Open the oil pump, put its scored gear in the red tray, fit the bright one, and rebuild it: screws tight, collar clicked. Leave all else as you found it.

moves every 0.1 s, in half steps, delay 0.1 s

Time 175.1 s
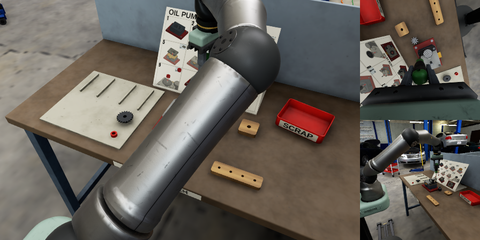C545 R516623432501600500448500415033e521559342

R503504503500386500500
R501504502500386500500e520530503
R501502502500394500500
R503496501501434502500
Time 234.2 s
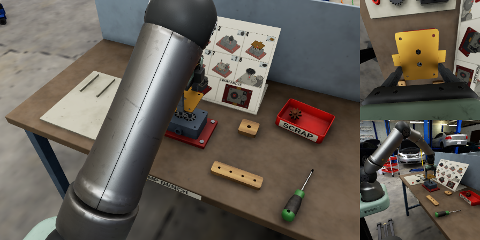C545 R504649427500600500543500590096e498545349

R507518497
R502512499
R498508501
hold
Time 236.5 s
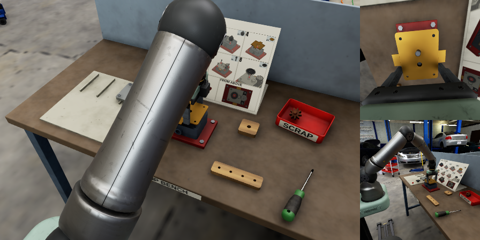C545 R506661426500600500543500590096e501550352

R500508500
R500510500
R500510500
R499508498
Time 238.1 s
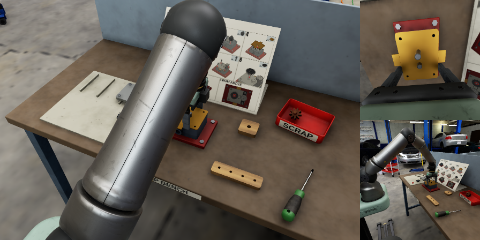C545 R507666426500600500543500590096e502553355

hold
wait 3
R500494500
R500484500
R500470500
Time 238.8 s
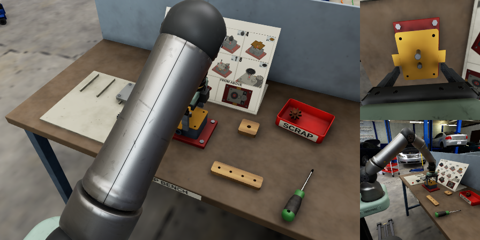C545 R507666426500600500543500590110e502552354

R495458504
R472454522
R446460543
R430474556
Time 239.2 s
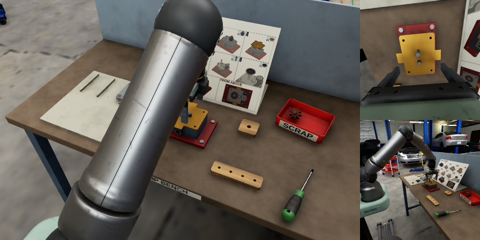C545 R504658428500600500543500590110e499549353

R425486560e470520538
R423494561
R423496561
R421498561
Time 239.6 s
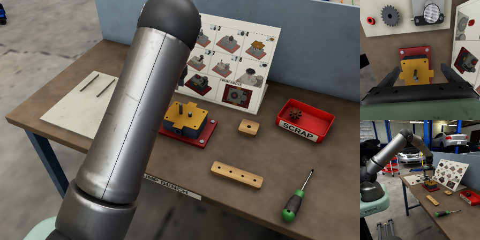C545 R488654441500600500543500590110e492553361

R421500561
R423504561
R425506560e457550545
R430510556e460554541
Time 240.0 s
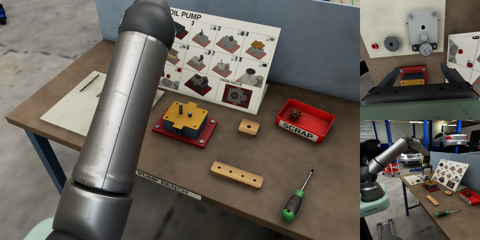C545 R471654455500600500543500590110e481561372

R440514549
R454516535
R470518523
R487518511
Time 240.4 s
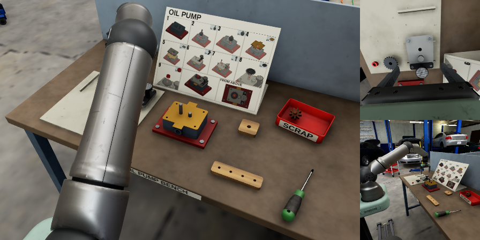C545 R458656465500600499543500590110e473572380

R498516505
R500512500
R500508500
R500504500
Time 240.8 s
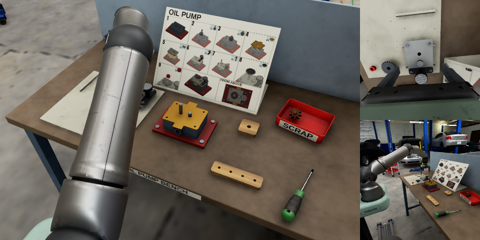C545 R456660467500600500543500590110e471575382

hold
hold
hold
hold
R500510500
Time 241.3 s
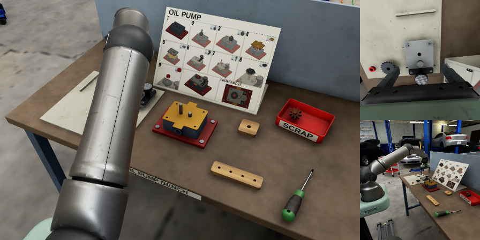C545 R456660467500600500543500590110e471576382

R500522500
R500540500
R500552500
R499552498
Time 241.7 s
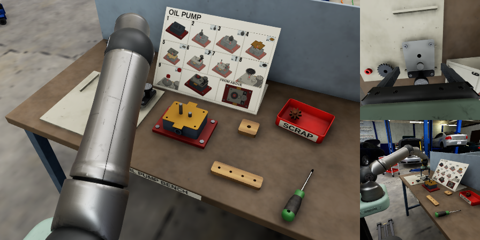C545 R456667467500600500543500590110e471578382

R500544500
R500532500
R500522500
R500512500
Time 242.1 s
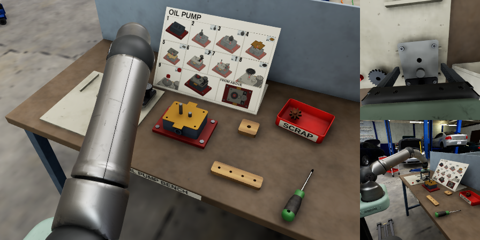C545 R456676467500600500543500590110e471583384

R500508500
hold
hold
R500500500500500500460
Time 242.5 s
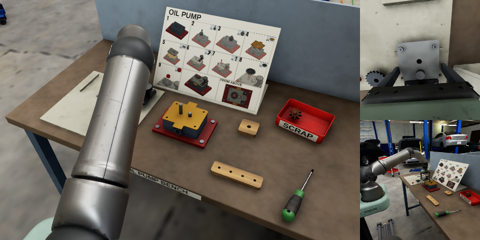C545 R456677467500600500543500590110e471584385

R500500500500500500460
R500500500500500500460
R500500500500500500490
R500500500500500500490
R500500500500500500490
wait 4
R500494500
R500486500
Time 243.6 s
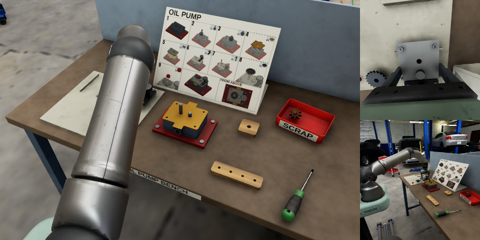C545 R456677467500600500543500590096e471583385

R500472500
R500460500
R507432495e511464485
R516408487
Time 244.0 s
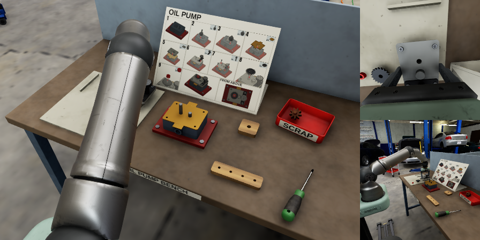C545 R456671467500600500543500590096e471581384

R534404472
R548418459
R565436446
R575450438
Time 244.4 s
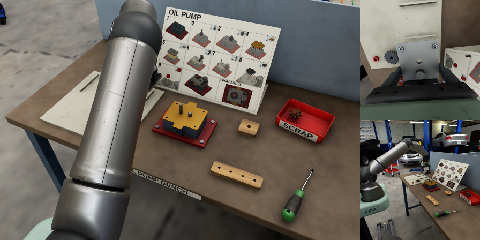C545 R466651458500600500543500590096e479562373

R580466436e553442443
R581478434
R583488433
R582494431
